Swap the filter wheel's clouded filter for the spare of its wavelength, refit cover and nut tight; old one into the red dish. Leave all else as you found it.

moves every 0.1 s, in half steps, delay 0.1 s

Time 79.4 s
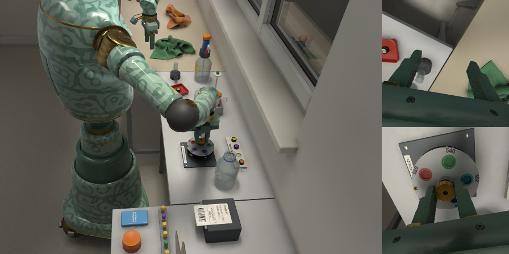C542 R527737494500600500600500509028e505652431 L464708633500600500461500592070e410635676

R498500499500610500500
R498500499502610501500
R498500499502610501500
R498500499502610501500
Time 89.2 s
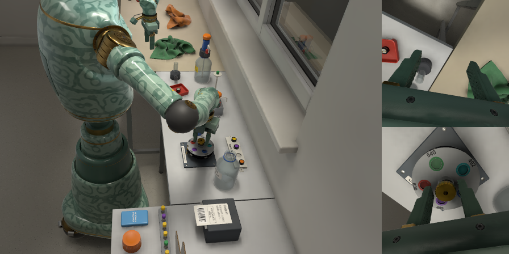C542 R527738494500600500597500475038e505653431 L464708633500600500461500592070e410635676

R500498500500390500500
R500500500500390500500
R498500499498388499500e507486504
R500498500498388499500
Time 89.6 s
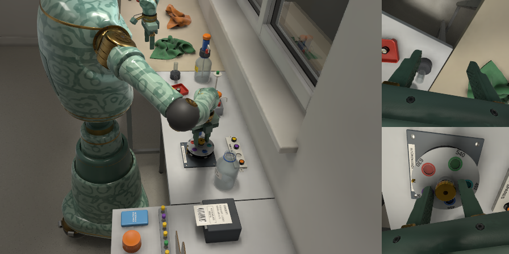C542 R527738494500600500583500555038e506651431 L464708633500600500461500592070e410635676

R500498500497390500500
R497500500497390500500
R500500500500390500500
R500498500500390500500
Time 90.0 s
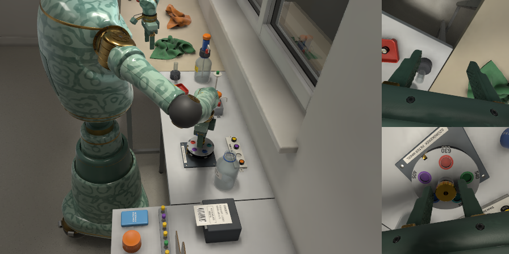C542 R527738493500600500514500599038e507649432 L464708633500600500461500592070e410635676

R498500499498398499500
R500500500498436499500
hold
hold
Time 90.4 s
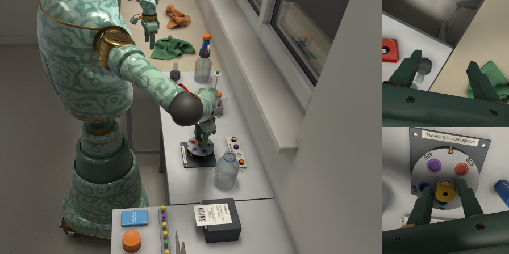C542 R527738493500600500448500586038e508648433 L464708633500600500461500592070e410635676

R500498500500500500462
hold
hold
hold
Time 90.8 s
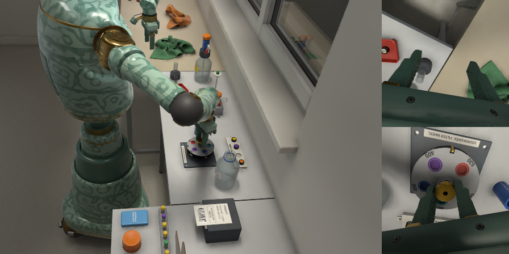C542 R527738493500600500447500585028e508648433 L464708633500600500461500592070e410635676

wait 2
R500500500500546500500
R500500500502594501500
R498500499502610501500e497504497
R498500499502610501500
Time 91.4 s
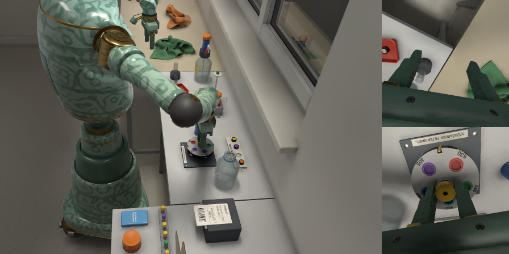C542 R527738494500600500489500599028e507649433 L464708633500600500461500592070e410635676

R498500499502610501500
R498500499503610500500
R498500499503610500500
R498500499503610500500
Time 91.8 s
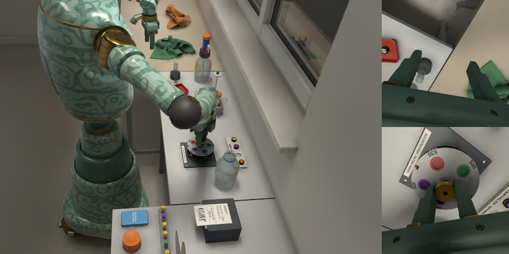C542 R527738494500600499558501582028e507650432 L464708633500600500461500592070e410635676

R498500499503612500500
R498500499503612500500
R498500499503610500500
R498500499501610498500e497502497
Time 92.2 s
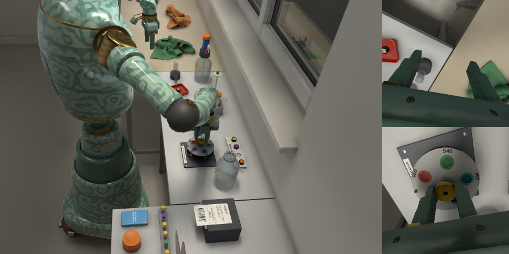C542 R527738494500600500600500501028e505653431 L464708633500600500461500592070e410635676

R498500499500610500500
R498500499502610501500
R497500497502610501500
R497500497502610501500
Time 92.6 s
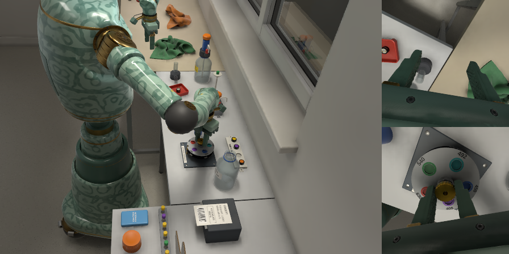C542 R527738494500600500568500427028e505654431 L464708633500600500461500592070e410635676

R497500497502612501500
R497500497502612501500
R498500499502610501500
R498500499502610501500
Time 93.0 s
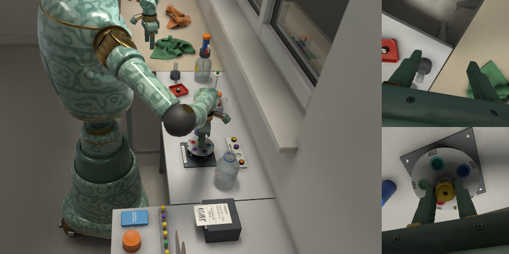C542 R527738494501600500491500400028e503656430 L464708633500600500461500592070e410635676

R498500499502610501500e497502497
R498500499503610500500
R498500499503610500500
R498500499503610500500
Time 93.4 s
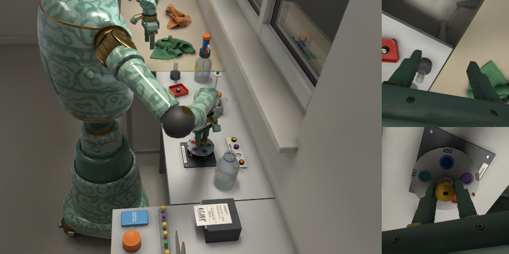C542 R527738494500600499420500440028e503657430 L464708633500600500461500592070e410635676

R498500499503610500500
R498500499503604500510
R498500499502566501500
hold
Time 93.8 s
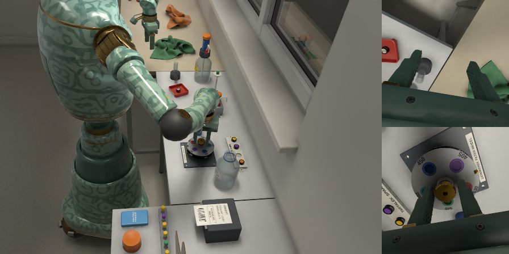C542 R527738493500600500401500513038e501660430 L464708633500600500461500592070e410635676

hold
R499498502501492498500
R500498500498454499500
R500500500498412499500
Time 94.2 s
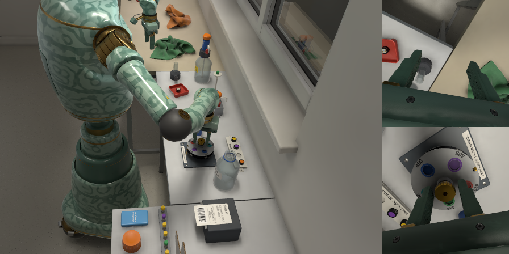C542 R527738493500600500400500510038e501660430 L464708633500600500461500592070e410635676

R500500500500392500500
R498498499500390500500e507484501
R500498500498390499500
R500498500498390499500
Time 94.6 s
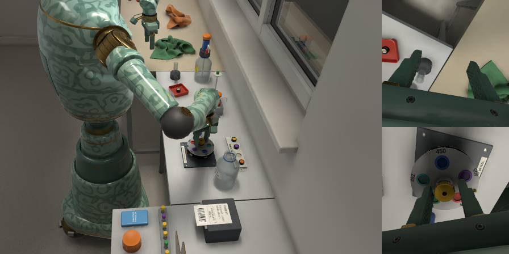C542 R527738493500600500423500436038e502658430 L464708633500600500461500592070e410635676

R499500502500390500500
R500500500500390500500
R500500500498390499500
R498498499498390499500
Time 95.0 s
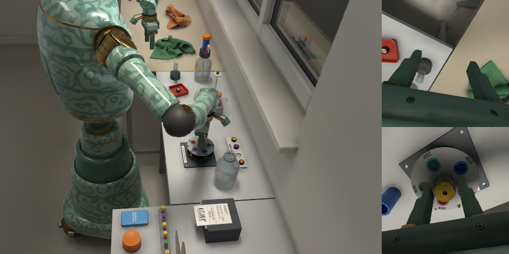C542 R527738493500600500496500400038e503656430 L464708633500600500461500592070e410635676

R500498500500388500500
R500500500500388500500
R499500502498390499500e507486501
R497498500498390499500
